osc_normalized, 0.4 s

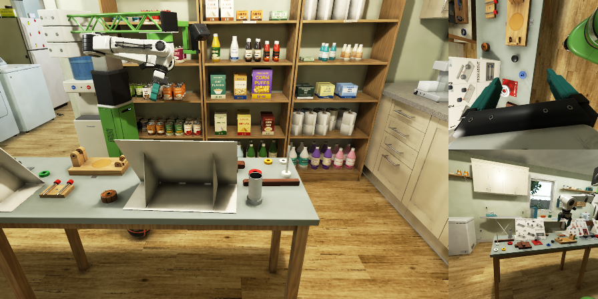R 458 -286 301, -10 -45 -89, -59 75 -32, 94. Base. Camera 1252 -1297 601, -35 83 -43, 92 38 -1

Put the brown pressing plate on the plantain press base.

[0.472, -0.098, -0.172, -0.048, 0.119, 0.372, -0.15, 0.000, 0.000, 0.000]
